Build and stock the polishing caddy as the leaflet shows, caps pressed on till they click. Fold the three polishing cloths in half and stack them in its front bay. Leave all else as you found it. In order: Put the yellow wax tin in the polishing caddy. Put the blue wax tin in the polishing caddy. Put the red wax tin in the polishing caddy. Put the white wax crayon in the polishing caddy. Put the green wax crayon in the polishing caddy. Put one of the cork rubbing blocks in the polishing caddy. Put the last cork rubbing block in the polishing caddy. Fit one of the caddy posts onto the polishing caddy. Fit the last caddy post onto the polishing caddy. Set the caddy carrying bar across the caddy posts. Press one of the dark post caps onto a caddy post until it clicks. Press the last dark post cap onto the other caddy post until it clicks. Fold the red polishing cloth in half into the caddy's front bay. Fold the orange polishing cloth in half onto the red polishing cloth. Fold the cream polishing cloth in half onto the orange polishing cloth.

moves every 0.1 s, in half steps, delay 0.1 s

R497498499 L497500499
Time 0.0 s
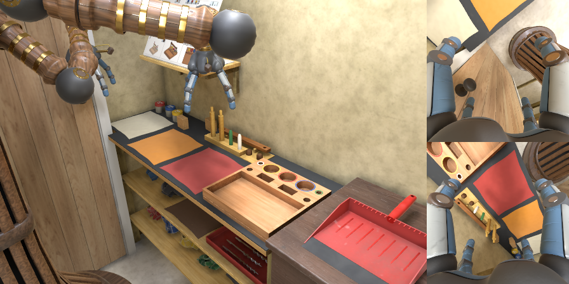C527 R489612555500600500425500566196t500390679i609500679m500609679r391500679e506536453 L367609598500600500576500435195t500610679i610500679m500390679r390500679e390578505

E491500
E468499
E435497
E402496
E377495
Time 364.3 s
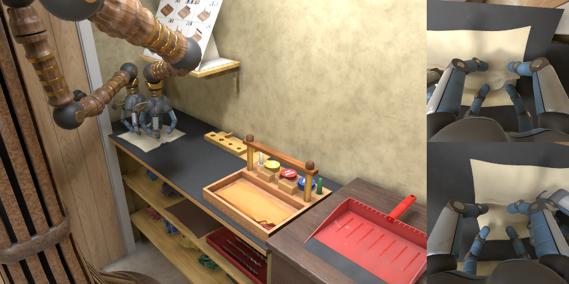C527 R428671620496600508498492600064t500458679i542500679m500542679r458500679e473564526 L401678643506600494400506502064t500542679i542500679m500458679r458500679e360619550

hold
L500500497
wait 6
L500502497r499500501
L500502497501500499500t500501501
hold
hold
Lr499500500
hold
hold
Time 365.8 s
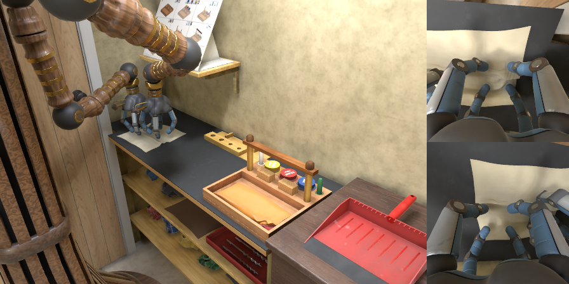C527 R428671620496600508498492600064t500458679i542500679m500542679r458500679e472564526 L401678643506600494400506502064t500542679i542500679m500458679r458500679e359619550

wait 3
Lr498500500
hold
hold
Lt500495500i495500500m500505500r504500500
L497502500
Lt500495500i495500500r505500500
L499502501t500501500i494500500m500505500r505500500
L497502503i494500500m500505500r505500500
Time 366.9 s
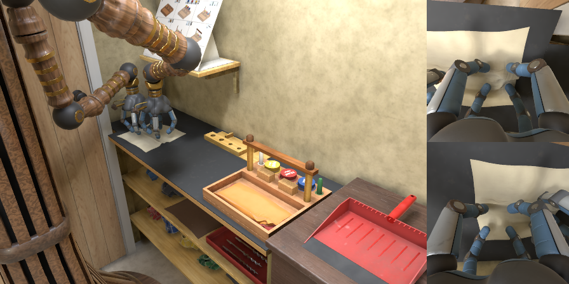C527 R427671620496600508498491600064t500458679i542500679m500542679r458500679e472564526 L400678643505600494400506502057t500539679i537500679m500462679r461500679e359619550

L497502503i494500500m500505500r505500500
L496502502i494500500m500505500r505500500
L496502502i494500500m500505500r505500500
L494502500i494500500m500505500r506500500
L494502500i494500500m500505500r506501500
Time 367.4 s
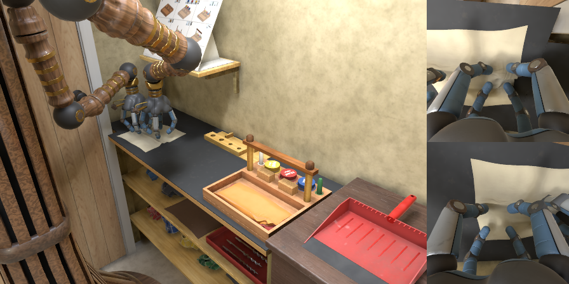C527 R428671620496600508498491600064t500458679i542500679m500542679r458500679e472564526 L400678644506600495400506502050t500539679i528500679m500470679r467499679e360619551

L494502500i494500499m500505500r506501499
L494504500i494500499m500505500r501502499
L494504500i494500499m500505500
L494502500i495500500m500505500
R499498499 L493502502i495500500m500506500
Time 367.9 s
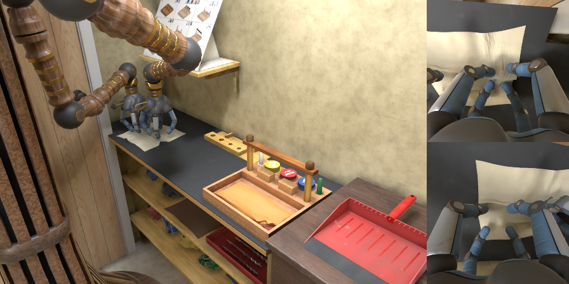C527 R428671620496600508498491600064t500458679i542500679m500542679r458500679e472564526 L399678645506600494400506502042t500538678i521500679m500477679r470499678e360619551

L494502503i495500500m500506500
L494502503i494500500m500506500
L493502502i494500500m500506500
L493502502i494500499m500506499
L493502502i493500499m500507499
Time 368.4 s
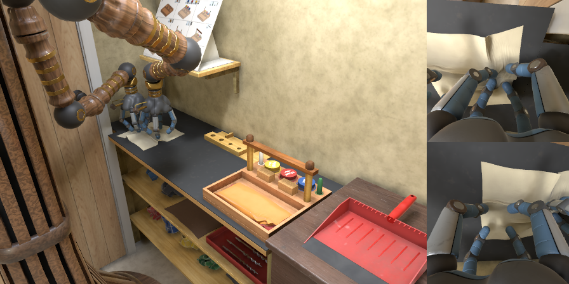C527 R427671620496600508498492600064t500458679i542500679m500542679r458500679e472564526 L398678646506600494400506502033t500537678i514500680m500484680r470499678e360619552

L493502502i494500499m500507499
L493502502i494500500
Li493499501m500507500
Li492499500m500508501
Li497500498m501509500
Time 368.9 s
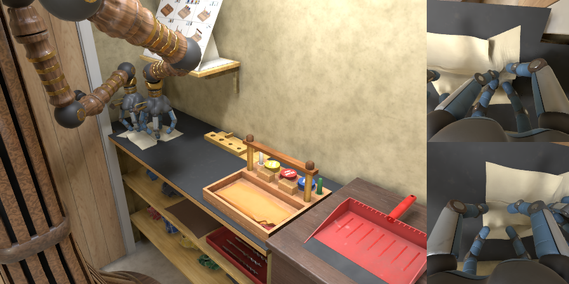C527 R427671620496600508498491600064t500458679i542500679m500542679r458500679e472564526 L398678647506600494400506502031t500539679i509500682m498489681r470500678e360619552

Lt500496499i491499495m502511495r504500499
L497506497500500500500t500488496i479497488m502519486r514500494
L497504497t500482493i470497482m501527478r523500489
Lt500483493i467496481m502531479r522500488
Lm504530482r519500490
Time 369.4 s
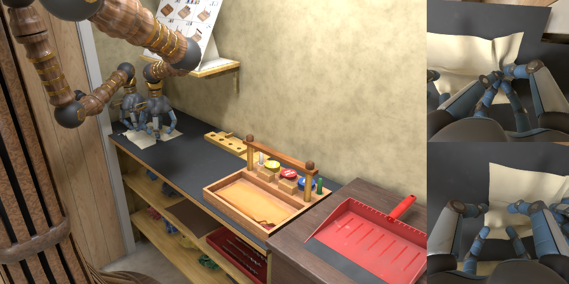C527 R427671620496600508498492600064t500458679i542500679m500542679r458500679e472564526 L398678647507600494400507503013t500528675i502508679m497496679r478501675e360619552

L497498497i471492482m503530483
Lm503530482
Lt500490496i471491481m503531481r517499491
hold
Lm501532479
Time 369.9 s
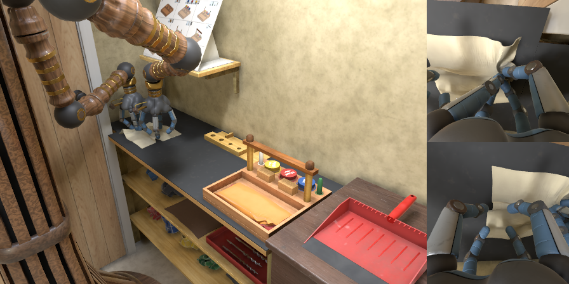C527 R427671620496600508498491600064t500458679i542500679m500542679r458500679e472564526 L397678647507600494400507503012t500527675i498508678m499496681r483501673e360619552

Lt500490495
hold
hold
Li479491485r514500492
Li491490493m499523484
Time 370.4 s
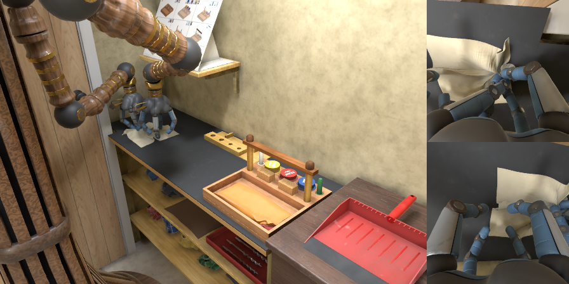C527 R427671620496600508498492600064t500458679i542500679m500542679r458500679e472564526 L397678647507600494400507503000t500523673i478509665m501505677r486494672e360619552

Li500492500
Li503492503
Lt500492497r512507494
Lt500488496r514507494
Lt500485495r516507493
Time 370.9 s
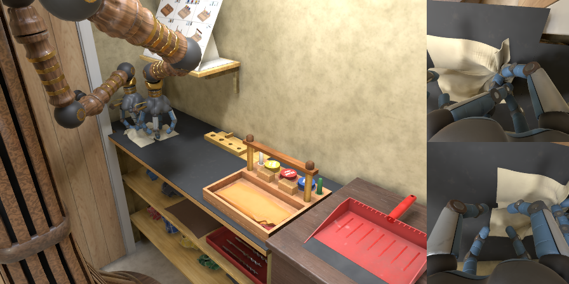C527 R427671620496600508498492600064t500458679i542500679m500542679r458500679e472564526 L397678647507600494400507503000t500526675i473508661m502507675r488493671e360619552

hold
hold
hold
R513494477
R525490458e546500474
R529488451e553498470
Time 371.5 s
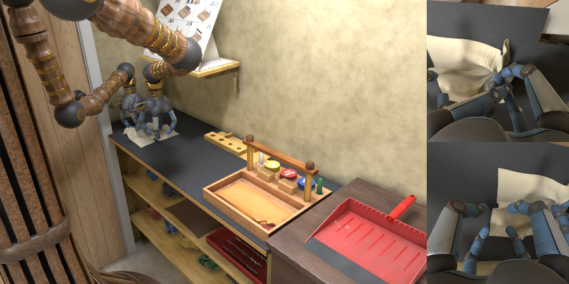C527 R428671619496600508498492600064t500458679i542500679m500542679r458500679e475564525 L397678647507600494400507503000t500524676i474507662m503506676r490492672e360619552

R528488452
R527490454
R525492455
R516494471
hold
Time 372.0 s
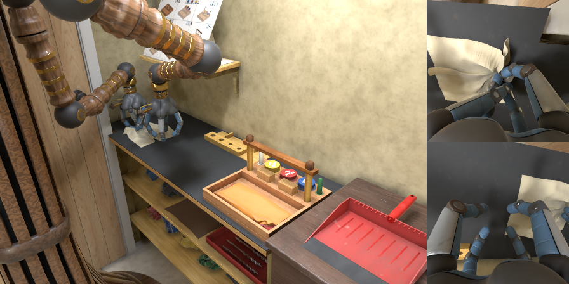C527 R436668606496600509498491600064t500458679i542500679m500542679r458500679e489564514 L397678647507600494400507503000t500524676i474507662m503506676r490491673e360619552

hold
hold
hold
hold
L501500496t500486494i504493504m497519487r515509493
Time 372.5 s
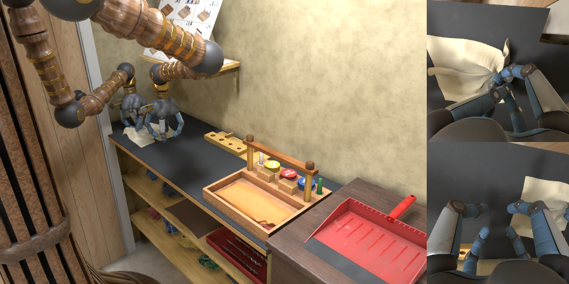C527 R437668605496600508498492600064t500458679i542500679m500542679r458500679e490565514 L397678647507600494400507503000t500523676i474507662m503506676r490491673e360619552

L503500494501500501500t500490497i510493508m497512492r509509497
L503500494t500493498i514493510m497508495r505509499
L503502494501500501500t500496499i516493511m497505497r502510500
L504502493501500501500t500498500i516494511m496503498r500510501
L504500493501500501500t500499500i515494510m496502499r499510501
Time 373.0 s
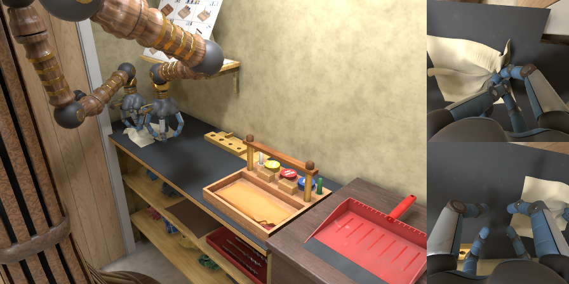C527 R437668605496600508498492600064t500458679i542500679m500542679r458500679e490565514 L398678647505600495400505503000t500522677i481506667m504503678r489490675e360619552

L504500493501500501500t500500501i515494510m496501500r499509501
L504502493501500501500t500501501i514493508m497500500r499509501
L504502493501500501500i514493509r498508501
L503500494m497500500
L503500494501500501500t500501500i514492509r498507501
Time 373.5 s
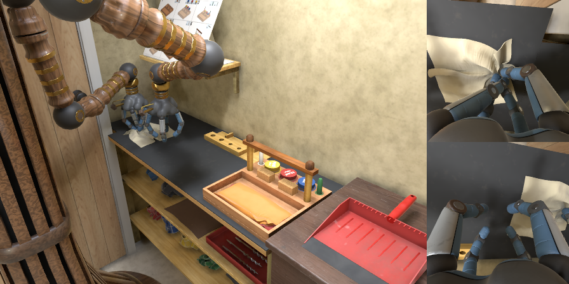C527 R437668605496600508498492600064t500458679i542500679m500542679r458500679e490565514 L399678646503600497400504503002t500522678i485508670m503501679r486493677e360619551

L503502494
L501502493501500501500i515492509m497500500
L503500491501500501500
L504500493501500501500m497500500
L504502493501500501500
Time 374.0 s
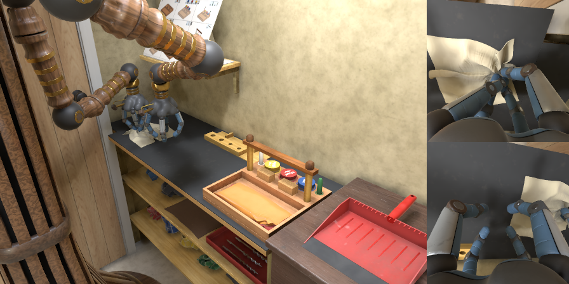C527 R437668605496600508498492600064t500458679i542500679m500542679r458500679e490565514 L399678645502600498400502503004t500524678i486508671m503500679r485494678e359619549

hold
L504502493
L504502493r500506500
L504502493
L504502493
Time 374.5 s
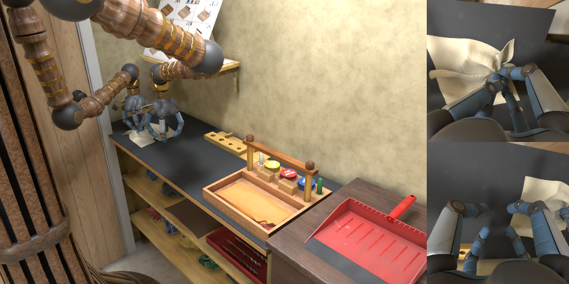C527 R437668605496600508498492600064t500458679i542500679m500542679r458500679e490565514 L400678644501600499400501503005t500524678i486508671m503500679r484494678e359619549

L504502493
L504502493
L504502493
L505502491
Lt500499500
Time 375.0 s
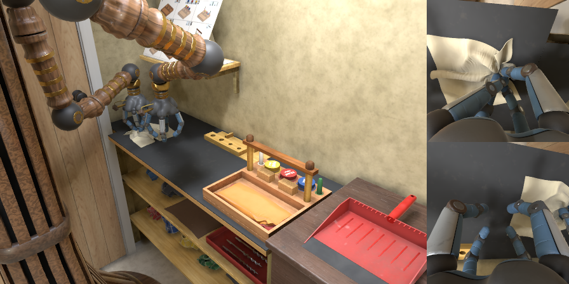C527 R437668605496600508498492600064t500458679i542500679m500542679r458500679e490565514 L400678644501600499400501503005t500524678i487508671m503500679r483495679e359619549

L504502493
L504502493
L504502493t500499500r501505500
L504502493
L505502491m497500500
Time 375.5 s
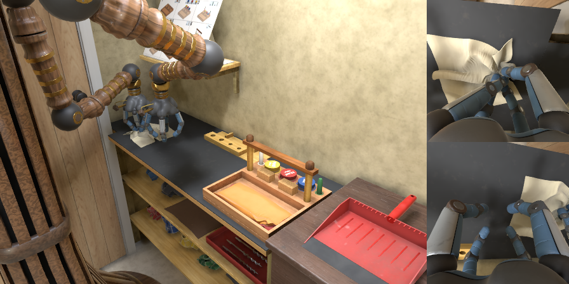C527 R437668605496600508498492600064t500458679i542500679m500542679r458500679e490565514 L401678643501600499400501503005t500525679i487508672m503500679r483495679e359619548

hold
L504502493
hold
hold
L501500496
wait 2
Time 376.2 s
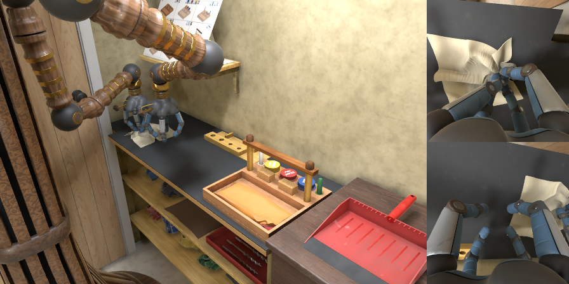C527 R437668605496600508498492600064t500458679i542500679m500542679r458500679e490565514 L402678642501600499400501503006t500524679i488508672m503499680r482496679e359619548

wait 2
Li512495507
Lt500502500i516493509m497496502r499504499
L500498497t500509500i532493512m497480505r489504500
L500496497t500515500i542496508m497465502r479504500
L500496497t500515500i549495505m496463499r478503500
L501496499i536496501m496465497r482501500
L499494499i521496499m499477496r491501500
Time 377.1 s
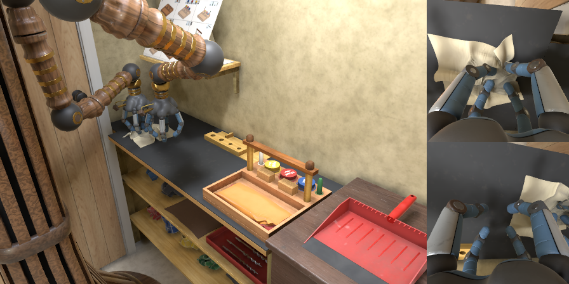C527 R437668605496600508498492600064t500458679i542500679m500542679r458500679e490565514 L402678642501600499400501503050t500539679i528504679m500470680r463500679e359619548

L499492499m500491499r497500500
L499492499m500499501
L500492497m500502501
L498494496
L499494499
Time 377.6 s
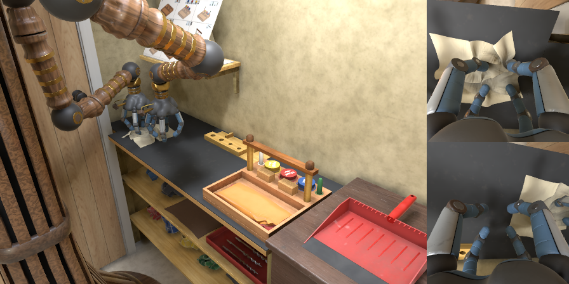C527 R437668605496600508498492600064t500458679i542500679m500542679r458500679e490565514 L402676642502600499400502503065t500542679i542501679m500457679r458500679e359619548

L499492499m500501500
L499490499
L497488497
L499486499
L499484499
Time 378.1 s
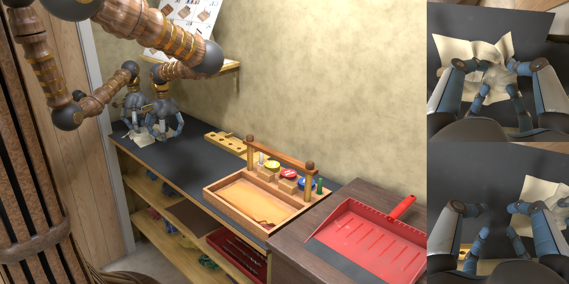C527 R437668605496600508498492600064t500458679i542500679m500542679r458500679e490565514 L401674642502600499400502503065t500542679i542501679m500458679r458500679e359619548

L496482499
L496480499
L496478499
L496476499
L496476499
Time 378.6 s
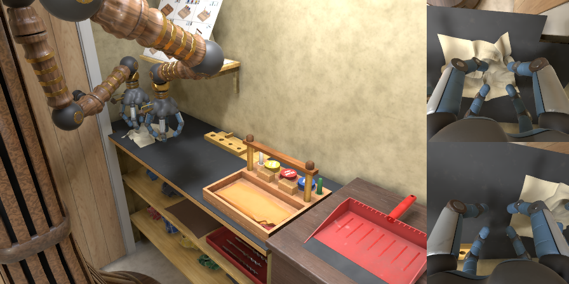C527 R437668605496600508498492600064t500458679i542500679m500542679r458500679e490565514 L400669643502600499400502503064t500542679i542500679m500458679r458500679e359619549

L496478499
L496480499
L497480497
L499484499
L499488499
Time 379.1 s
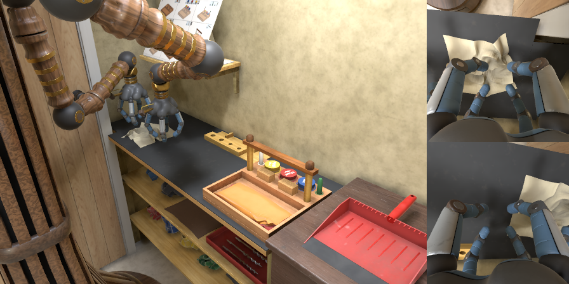C527 R437668605496600508498492600064t500458679i542500679m500542679r458500679e490565514 L399664643502600499400502503064t500542679i542500679m500458679r458500679e360619550

hold
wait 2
Rt500496501i506500502m500504501r495500502
Rt500480505i522500505m500520505r477500505
Rt500460506i559500503m500544505r441500503
Rt500446501i582500488m500558500r418500488
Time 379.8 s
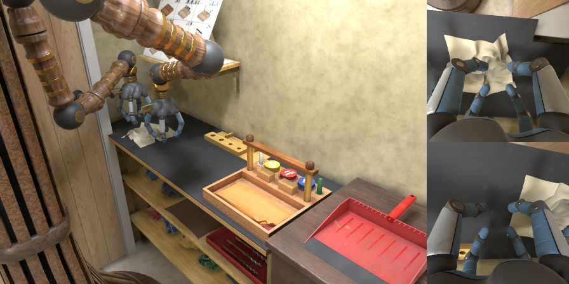C527 R437668605496600508498492600075t500452681i548500681m500547680r452500681e490565514 L399663643502600499400502503064t500542679i542500679m500458679r458500679e360619550

Rt500452495i572500480m500550495r429500480
Ri543500481r458500481
Rt500487496i518500489
Ri513500490r487500491
Ri511500491r490500492
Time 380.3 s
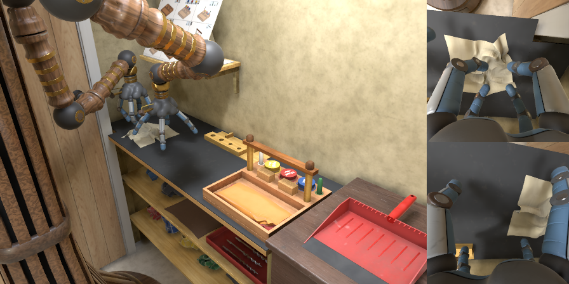C527 R437668605496600508498492600196t500391679i635500666m500609679r365500666e490565514 L399663643502600499400502503064t500542679i542500679m500458679r458500679e360619550

Rt500502500m500499500r492500493
R500498497500502500500t500512500i504500497m500493500r497500497 L501496501503500500500
R497498497500504500500t500513500m500488500 L502492507504500498500
R493498499500506500500t500511500m500489500 L502488513506500497500
R492498500500508500500t500507500m500489500 L503486517508500494500
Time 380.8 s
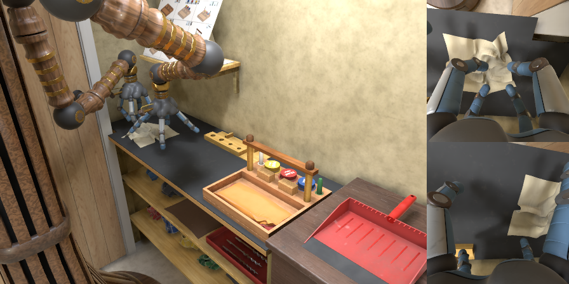C527 R437668605496600508500492600183t500400679i646500657m500603679r358500661e489565514 L399663644502600500400502503064t500542679i542500679m500458679r458500679e360619550

R492500500500510500500t500505500m500489500 L505482524510500493500
R490500499500512500500t500504500m500489500e490498507 L505480530511498491500
R489498498500512500500t500505500m500489500 L507478531512498490500
R489498500500512500500t500507500m500489500 L507480531514500491500
R487498499499514501500t500508500m500489500 L507480531514500491500
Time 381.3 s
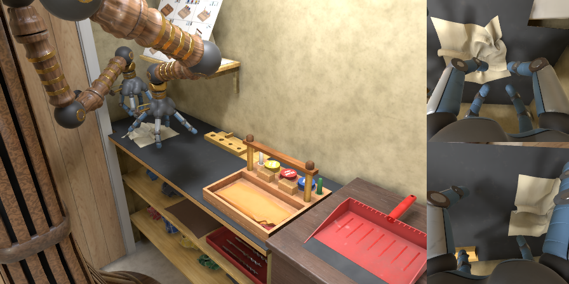C527 R434668606497600508510492599157t500409679i646500658m500586679r358500661e487565515 L401658652509599509400509503064t500542679i542500679m500458679r458500679e360618551

R490498499499514501500t500508500m500489500 L507478531512500490500
R490500499500512500500t500508500m500489500 L505478530511500491500
R487500499500512500500t500508500m500488500 L505482527511500494500
R487500499500514500500t500508500m500488500 L505486518510498495500
R489498500499514501500t500508500m500488500 L503488514508498494500
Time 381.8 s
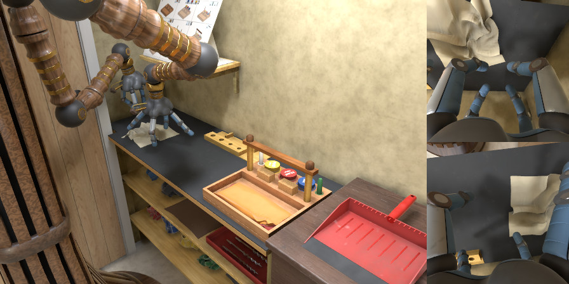C527 R431669607497600508522493597128t500422679i646500658m500569679r358500661e485566516 L403653661517597519401516504064t500542679i542500679m500458679r458500679e361618553

R489498500499512501500t500508500m500488500 L502490510505500494500
R489498500500512500500t500511500m500487500 L502492507
R487500499500512500500t500512500m500487500 L500494503503500500500
R490498499500512500500t500512500m500487500
R490498499500514500500t500512500m500487500 L500498497
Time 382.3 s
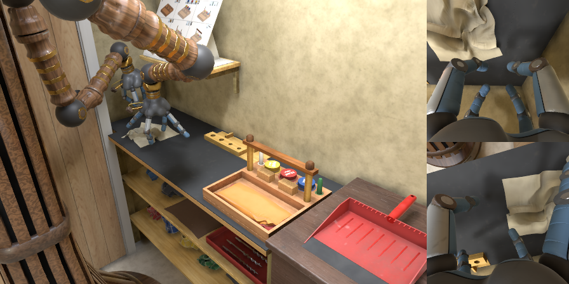C527 R428669607497600507534494594095t500437679i646500658m500551679r358500661e482568517 L404651665520595524402519504064t500542679i542500679m500458679r458500679e361618553

R489498500499514501500t500512500m500487500e490498507
R489500500499512501500t500513500m500487500
R489500500500512500500t500513500m500492500
R487500499500514500500t500513500m500493500
R489498498500514500500t500513499m500495499
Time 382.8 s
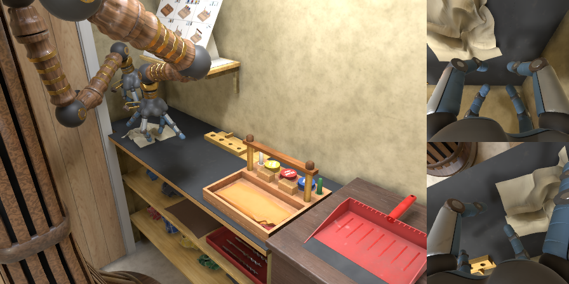C527 R425669608498600506546495589057t500456679i646500658m500533680r358500661e479568518 L404651665520595524402519504064t500542679i542500679m500458679r458500679e361618553

R490498499500512500500t500504500
R489498500499512501500t500505498i497500502m500489496r498500498
R489498500499514501500t500502500i500500499m500499500r496500497
R489500498500514500500t500504500i501500499 L500498497
R489500498500512500500t500503501
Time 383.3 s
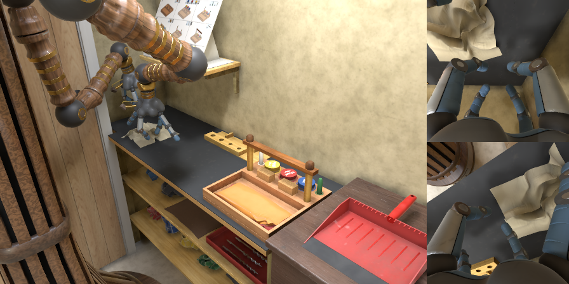C527 R422669609498600505557497582037t500468678i644500659m500524677r358500661e477570519 L404651665520595524402519504064t500542679i542500679m500458679r458500679e361618553

R489498500500512500500t500502499i501500500m500497498r499500499
R490498502500512500500t500502500m500501500r499500499
R489498500499512501500e490496507
R487498499500514503500
R487498499500514500500m500502501
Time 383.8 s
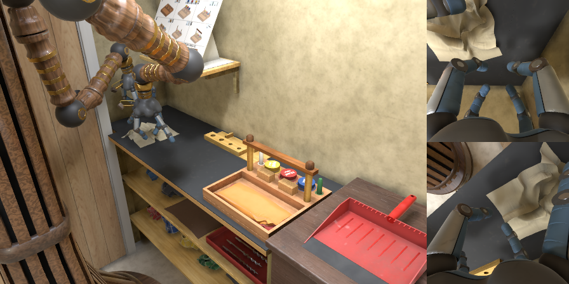C527 R419669609498600505567498574036t500471678i646500657m500527678r354500658e474570521 L404651665520595524402519504064t500542679i542500679m500458679r458500679e361618553

R489500498500512500500
R489500500500512500500
R489500500500514500500
R489498500499514501500
R490498499499512501500
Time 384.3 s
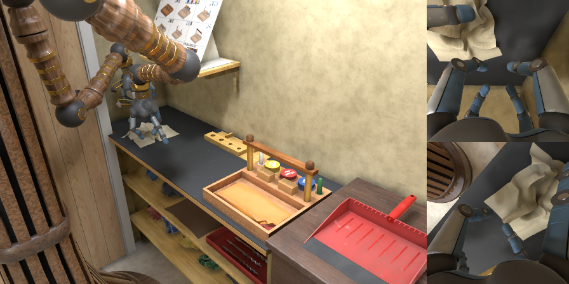C527 R416670610498600505576498565037t500472679i646500658m500528679r354500657e471571521 L404651665520595524402519504064t500542679i542500679m500458679r458500679e361618553

R490498499500512500500
R490500499500512500500
R490498499500510500500
R490498499500508500500
R493498499500508500500
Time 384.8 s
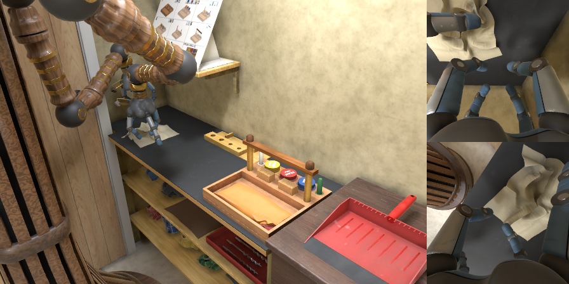C527 R413670610498600504583499556037t500472679i646500658m500528679r354500657e468572522 L404651665520595524402519504064t500542679i542500679m500458679r458500679e361618553

R496498499
R497498497501502501500
R497500497501502501500
R500500497
R500502497
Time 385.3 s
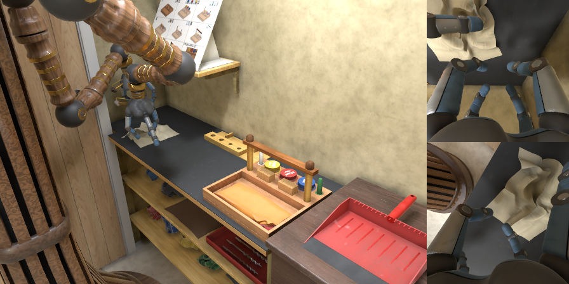C527 R412670611498600504585500552037t500472679i646500658m500528679r354500657e467573522 L404651665520595524402519504064t500542679i542500679m500458679r458500679e361618553

R500504497
R500506497
R500506497
R500506497e493494507
R500506497e493494507
